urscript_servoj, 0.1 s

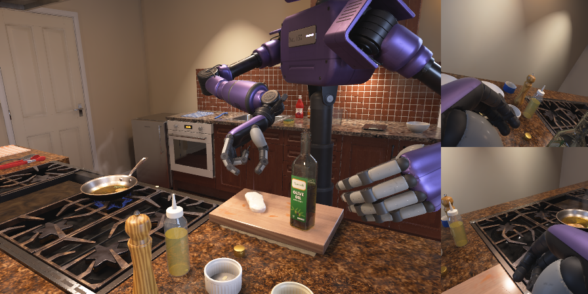R joints 72 -5 -108 109 -165 81 -35, 489 324 134, 6 60 -79, 100 -9 0, 32, tips 27 41 206, 27 122 206, 11 76 129, -17 70 115, -37 68 104. L joints -52 16 62 120 111 -57 3, 308 689 209, 51 -71 -49, -82 -58 -2, 89, tips 26 -24 218, 37 -140 219, 7 -140 219, -22 -141 212, -48 -144 191. Torso joints 690. Camera 794 1336 504, -20 -95 -25, -98 21 -3
servoj([1.2571, -0.0794, -1.8810, 1.9065, -2.8762, 1.4093, -0.6152]) # right
rq_move(207) # right
set_thumb([0.027, 0.041, 0.206]) # right
set_index([0.027, 0.122, 0.206]) # right
set_middle([0.011, 0.076, 0.129]) # right
set_ring([-0.017, 0.070, 0.115]) # right
set_little([-0.037, 0.068, 0.104]) # right
servoj([-0.9082, 0.2736, 1.0882, 2.0959, 1.9358, -0.9901, 0.0563]) # left
rq_move(119) # left
set_thumb([0.026, -0.024, 0.218]) # left
set_index([0.037, -0.140, 0.219]) # left
set_middle([0.007, -0.140, 0.219]) # left
set_ring([-0.022, -0.141, 0.212]) # left
set_little([-0.048, -0.144, 0.191]) # left
set_torso([0.690])

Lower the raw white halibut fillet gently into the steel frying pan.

servoj([1.2422, -0.1132, -1.8963, 1.8599, -2.8706, 1.3900, -0.6289]) # right
rq_move(201) # right
set_thumb([0.027, 0.039, 0.205]) # right
set_index([0.027, 0.124, 0.207]) # right
set_middle([0.011, 0.077, 0.130]) # right
set_ring([-0.017, 0.070, 0.116]) # right
set_little([-0.037, 0.069, 0.105]) # right
servoj([-0.9075, 0.2740, 1.0880, 2.0947, 1.9386, -0.9923, 0.0554]) # left
set_thumb([0.027, -0.024, 0.218]) # left
set_index([0.036, -0.140, 0.219]) # left
